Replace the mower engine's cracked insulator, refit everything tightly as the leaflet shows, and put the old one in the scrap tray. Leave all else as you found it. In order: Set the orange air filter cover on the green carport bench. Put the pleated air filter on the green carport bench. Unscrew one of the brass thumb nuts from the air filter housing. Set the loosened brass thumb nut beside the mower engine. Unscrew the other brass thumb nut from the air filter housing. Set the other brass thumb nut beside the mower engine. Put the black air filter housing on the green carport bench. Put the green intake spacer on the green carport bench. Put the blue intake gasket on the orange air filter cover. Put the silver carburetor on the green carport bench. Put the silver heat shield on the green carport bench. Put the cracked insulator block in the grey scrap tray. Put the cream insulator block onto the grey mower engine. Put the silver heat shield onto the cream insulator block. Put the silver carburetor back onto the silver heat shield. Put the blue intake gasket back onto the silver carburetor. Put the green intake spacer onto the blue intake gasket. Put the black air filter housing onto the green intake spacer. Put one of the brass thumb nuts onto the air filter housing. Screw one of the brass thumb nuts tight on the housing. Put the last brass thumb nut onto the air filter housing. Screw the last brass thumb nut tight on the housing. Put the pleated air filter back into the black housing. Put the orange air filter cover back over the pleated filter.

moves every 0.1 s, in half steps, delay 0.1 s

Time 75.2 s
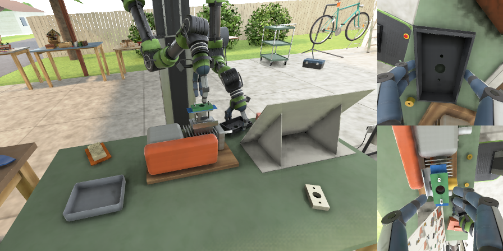C531 R511568419500600500480500598050t500466645i512533646m488533647e459548498 L556625458499600501552502415089t500553646i512448647m488447647e540559558

R499514502 L497504500498500499500
R498530503 L497512500
R498540503 L499518502
R498538503 L499518502
R499532502 L499510502498500499500
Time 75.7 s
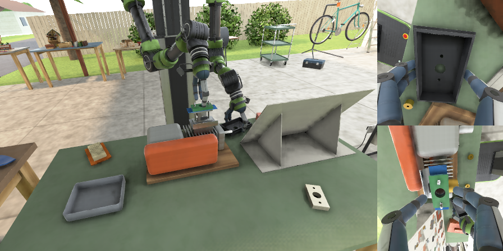C531 R510572419500600500480500598050t500466645i512533646m488533647e458549499 L556627458499600501552501415089t500553646i512448647m488447647e540559558

R499530502 L499506502
R499520502
hold
L499500502
hold
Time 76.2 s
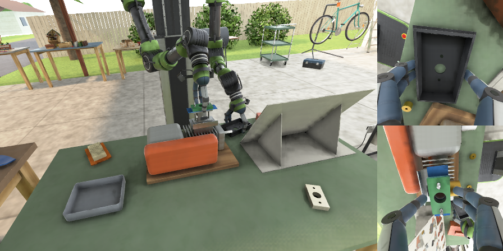C531 R510577419500600500480500598050t500466645i512533646m488533647e457550500 L556628458500600500552500415089t500553646i512448647m488447647e540559558

hold
Rt500505500i500495500m500495500 Lt500491500i500508500m500507500
L499498502t500501500i500500501m500500501
Rm500495500 Lt500501500i500498500m500498500
Rt500505500i500495500m500495500 L499494502t500502500i500497500m500497500
Rt500505500i500495500m500495500 L499490502t500503500i500497500m500497500
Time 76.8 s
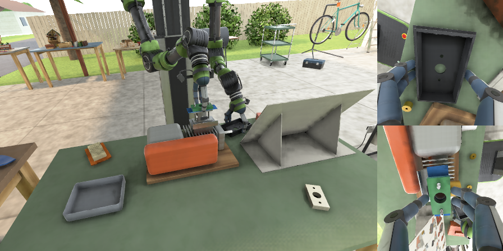C531 R511577419500600500480500598041t500470645i512528646m488528647e457550500 L556628458500600500552500415093t500555645i512446647m488446647e540559558

Rt500505500m500495500 L499486502t500506500i500495500m500495500
Rt500503499i500498499m500498499 L499478502
Rt500509497i500494498m500493498 L499474502t500503500
Rt500515495i500489497m500489497 L500472500
Rt500516495i500488497m500487497 L499476502i500499500
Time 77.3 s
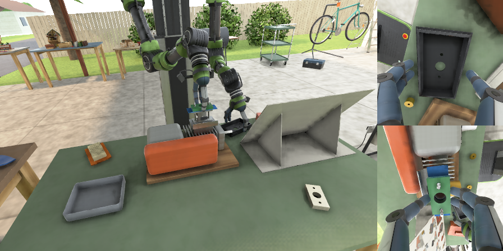C531 R511577419500600500480500598036t500473645i512526646m488526647e457550500 L556624458500600500552500415103t500561646i512441647m488441647e540559559

Ri500487496m500486496 L499482502
Ri500487497
hold
hold
hold
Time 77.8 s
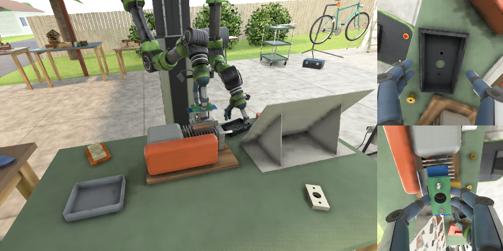C531 R511577419500600500480500598035t500474645i512526646m488526646e457550500 L556622458500600500552500415103t500561646i512440647m488441647e540559559

R499482502 L498472499t500492500i500508500m500507500
R499464502 L498444499t500488500i500511500m500511500
R499442502 L495410497t500488500i500511500m500511500
R493432503500502500500 L491388496500502500500t500488500i500511500m500511500
R467436509500510500500 L484372491t500488500i500511500m500511500
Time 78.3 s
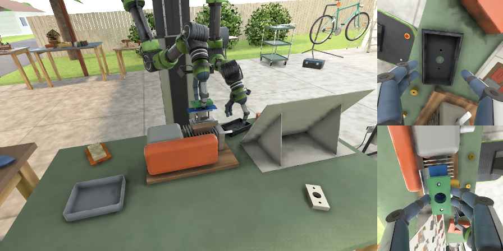C531 R511571419500600500480500598035t500474645i512526646m488526646e458549499 L556613458500600500552500415081t500549646i512451647m488451647e540559559

R436448514500522500500 L479364485500504500500t500488500i500511500m500511500
R401468519500532500500 L472364478501506498500t500490500i500512500m500512500
R376484523500540500500 L460366470500508500500t500497500i500502500m500502500
R364496527502546501500 L449374462502512501500t500491499i500507499m500507499
R358504528502548501500 L440384453502512501500t500499500i500501500m500501500
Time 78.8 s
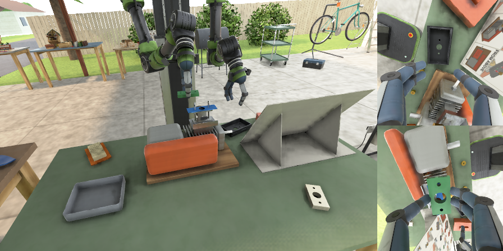C531 R495563421500600500498500600035t500474645i512526646m488526646e454551500 L551587453500600499549499413055t500536646i512464647m488464647e540559552

R358510528502548501500 L428396442502516501500t500493499i500507499m500507499
R358518528502548501500 L419408434500518500500t500501500i500502500m500502500
R358524528502548501500 L411424425500520500500i500501500m500501500
R361532528502548501500 L405440419500520500500
R364540527500546500500 L399458415500522500500
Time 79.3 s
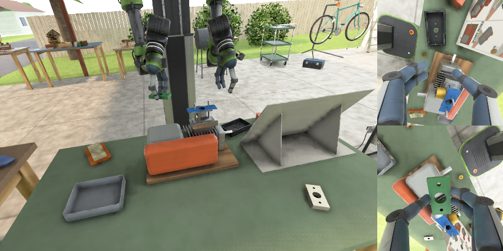C531 R467567427501600501530499595035t500474645i512526646m488526646e443556509 L536568441500600500538500408047t500532645i512468646m488469646e538557533

R368550528500546500500 L395472412500522500500
R374562527500544500500 L395486412499522502500
R380572526502542501500 L401496419499520502500
R391586524500538503500 L421512435499518502500
R400596521500534503500 L443522456
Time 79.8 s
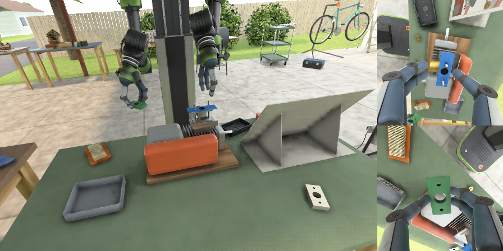C531 R442578431502600501558498582035t500474645i512526646m488526646e435558521 L516564423500600501524501403047t500533645i512468646m488468647e531550515

R413608520499530502500 L470522477
R426618519499526502500 L487514491
R441626515499520502500 L497506498497502500500
R455632512499516502500
R467632509500510500500
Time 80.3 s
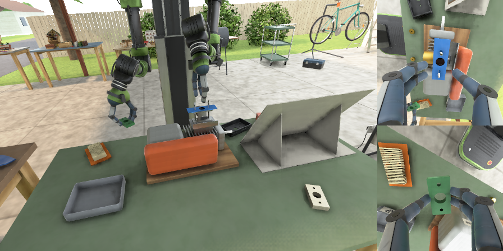C531 R426601434501600501572498569035t500474645i512526646m488526646e432559531 L510567419500600500520500402047t500533645i512468646m488468647e528548511

R477630508500508500500
R487612505
R495588504
R500554503
R500526503
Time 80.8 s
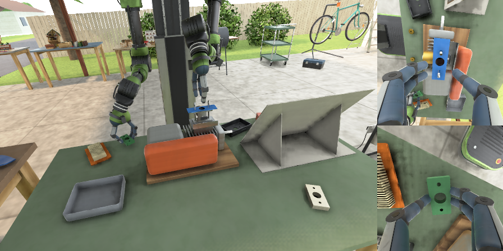C531 R422624435502600501575498566035t500474645i512526646m488526646e432559532 L510567419500600500520500402047t500533645i512468646m488468647e528548512

hold
hold
R500500503
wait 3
R502498501 L503498502
hold
hold
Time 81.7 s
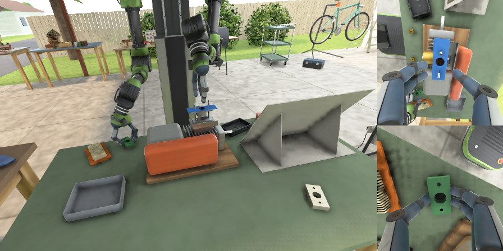C531 R422626435501600501575498566035t500474645i512526646m488526646e432559532 L510567419500600500520500402047t500533645i512468646m488468647e528548512

R502498501 L502498504
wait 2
R502498501
hold
R502502501 L500510503
R500508503 L500530503
R499514504 L500548503
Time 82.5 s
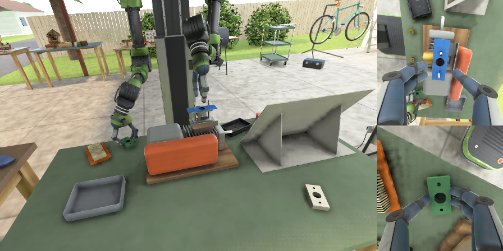C531 R422626435501600501575498566035t500474645i512526646m488526646e432559532 L510568419500600500520500402047t500533645i512468646m488468647e528548512

R499516504 L502554501
R499514504 L502550501
R500508503 L503544502
L502534504
hold
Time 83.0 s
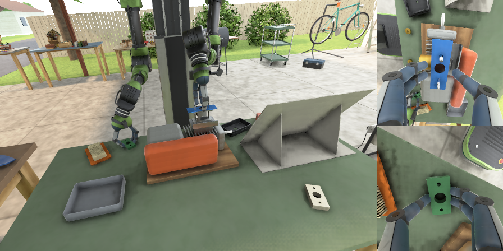C531 R422629435501600501575498566034t500474645i512526646m488526646e432559532 L510577419500600500520500402047t500533645i512468646m488468647e529550515

hold
hold
hold
Rt500507498i500493498m500493498 Lt500495500i500505500m500505500
R502500501t500499500i500499500m500499500
R502498501t500498500i500502500m500502500
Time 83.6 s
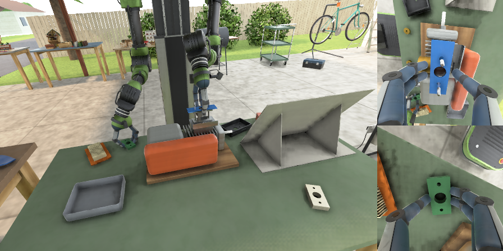C531 R422629435501600501575499566035t500474645i512526646m488526646e432559532 L511580419500600500520500402046t500532645i512469646m488468646e530550516

Rt500498500i500503500m500503500 Lt500495500i500505500m500505500
R502496501t500497500i500504500m500504500 L500502500500500500500i500505500m500505500
R500492500t500495500i500505500m500505500 Lt500496500m500505500
R500488503t500495501 Lt500499500i500501500m500501500
R500484503 Lt500496499i500504499m500503499
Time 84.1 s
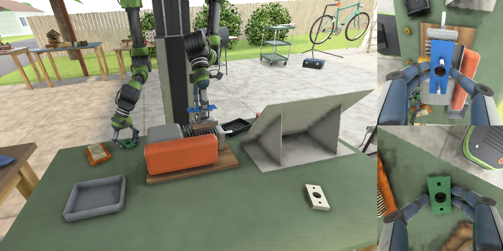C531 R422629435501600501575498566043t500470645i512530647m488530647e432559532 L511580419500600500520500402036t500526646i512473647m488473647e530550515

R500484503 Lt500492497i500507498m500506498
R500486500 Lt500489497i500509498m500508498
R500490500502500501500 Lt500490497
L500500503m500508498
hold
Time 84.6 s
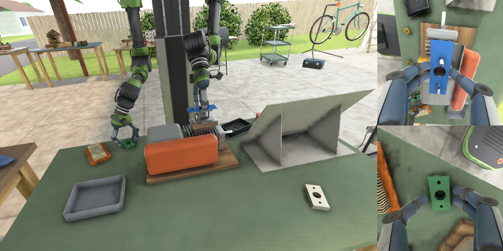C531 R422626435501600501575498566049t500466646i512533646m488533647e432559532 L511580419500600500520500402034t500525645i512474646m488474646e530550515

hold
hold
R500486503t500492500i500508500m500508500 L500482503
R500472503t500486500i500514500m500514500 L500462503
R503440502t500487500i500513500m500513500 L500438503
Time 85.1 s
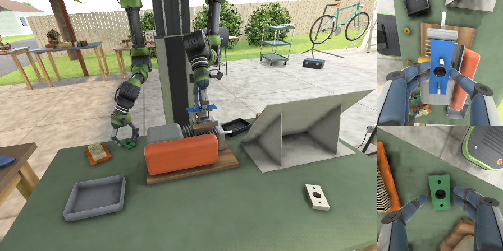C531 R422625435501600502575498566057t500463646i512536647m488536647e432559532 L511579419500600500520500402033t500525645i512474646m488474646e529550515

R506410502500498500500 L505426503500498500500
R514380500500496500500 L529434515500488500500
R524364500500492500500 L557446530500476500500
R539356496499486502500 L588466545500464500500
R555358495499482502500 L606482554502456501500
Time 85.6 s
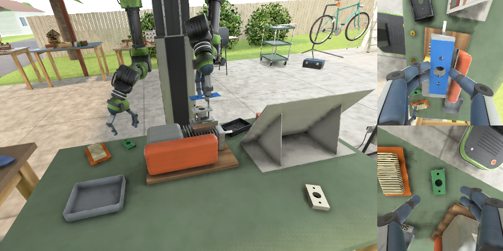C531 R424606435501600501573499568077t500452646i512547647m488546647e432559532 L515567421500600500527500404033t500525645i512474646m488474646e530549513

R571364493499476502500 L617494560502452501500
R586374492499472502500 L621500560502450501500
R600386489496466502500 L623506561501450498500
R612400486496462502500 L623508561501450498500
R624414484496458502500 L620512562501450498500
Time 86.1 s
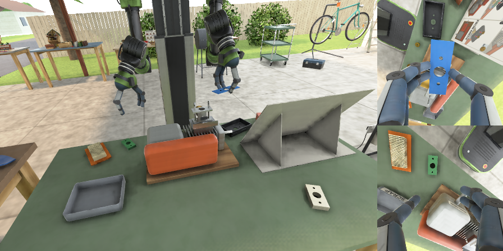C531 R440580433499600499560501580077t500452646i512547647m488547647e433559526 L539566432499600500557500418033t500525645i512474646m488474646e536553520

R634428483496454502500 L620514562501450498500
R641440484494452501500 L622520563501448498500
R644450483494450501500 L623524561500448500500
R646462483493450500500 L622532563502448501500
R647470481493448500500 L620540562502450501500
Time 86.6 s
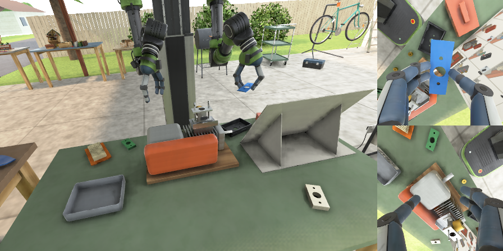C531 R466567429497600495531505595077t500452646i512547647m488547647e440557515 L563570444499600500582501443033t500525645i512474646m488474646e542556529

R650480480493448500500 L619550561501450498500
R650486480494448498500 L615560558501452498500
R649494482494448498500 L609574557501454498500
R641502484492450497500 L603586552501456498500
R614514487494460498500 L589602547501462498500
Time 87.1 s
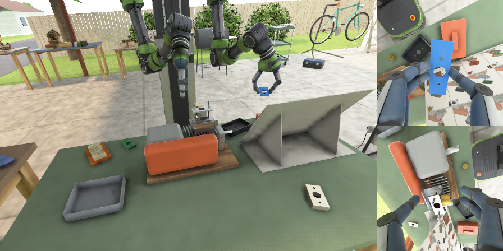C531 R496564424499600490496510599077t500452646i512547647m488547647e450554507 L586581455498600500596502473033t500525645i512474646m488474646e546557536

R583524490495472497500 L576614541500468500500
R545524495497484498500 L556622532498476499500
R521514498 L537626524498482499500
L520612514
L509590509
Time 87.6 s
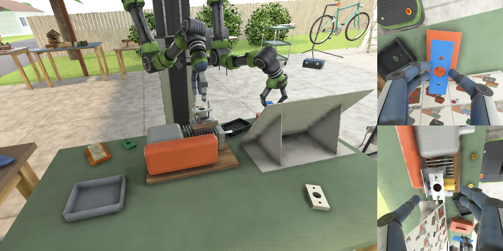C531 R510567422502599488480512597077t500452646i512547647m488547647e455552505 L600605462498600500600502492033t500525645i512474646m488474646e546558541

L502556504
hold
L499510502
hold
hold
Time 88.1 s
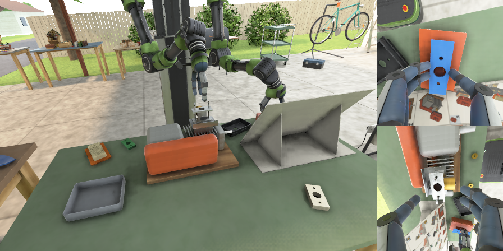C531 R510567422502599488480512597077t500452646i512547647m488547647e455552505 L601614462498600500600502493033t500525645i512474646m488474646e546558542

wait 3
R496500502 L497498500
L496496499
hold
R496498502
hold
L499498502
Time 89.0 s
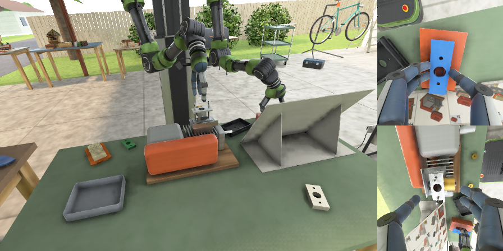C531 R510568422502599488480512597077t500452646i512547647m488547647e455552505 L600614462498600500600502493033t500525645i512474646m488474646e546558542

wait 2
R499524502 L499504502501500498500
R499550502 L499512502
R499570502 L499516502
R499570502 L499516502501498498500
R496562502
